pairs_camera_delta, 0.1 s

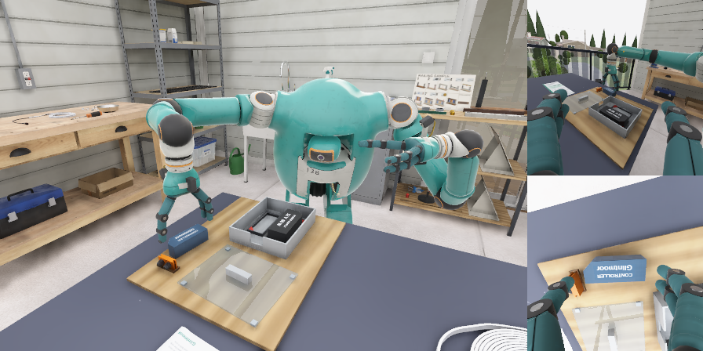R -190 120 728, 0 93 37, 62 -29 73, 116, tips 0 -67 146, 12 66 147, -12 66 147. L 280 -55 736, -99 11 -6, -10 -42 90, 126, tips 0 75 145, 12 -74 147, -12 -74 147. Camera 454, 0 -93 -37

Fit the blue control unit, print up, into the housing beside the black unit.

R: position x=+1 y=+11 z=+5 rotation rx=+0.2 ry=+0.1 rz=+0.1 grip=+1 thumb thumb_x=+0 thumb_y=+0 thumb_z=+0 index index_x=+0 index_y=+0 index_z=+0 middle middle_x=+0 middle_y=+0 middle_z=+0 | L: position x=+0 y=+0 z=+0
